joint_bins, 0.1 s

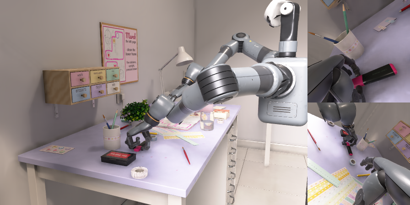R joints 114 57 -111 123 79 -26 43, 505 38 112, 0 0 -100, 55 83 0, 96, tips 17 -28 114, 31 120 115, 6 121 116, -19 120 112. L joints 46 89 -70 124 37 -61 93, 549 336 0, 0 0 -100, -90 -43 0, 9, tips 17 -28 107, 25 -63 109, 6 -45 64, -13 -42 57. Torso joints 495. Base. Camera -32 1160 376, 51 -84 -17, -86 -52 -2

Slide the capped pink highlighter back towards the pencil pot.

128 128 128 128 128 128 128 255 128 128 128 128 128 128 128 128 128 128 128 128 128 128 128 128 128 128 128 0 128 130 129 128 126 129 128 128 128 128 128 128 128 128 128 128
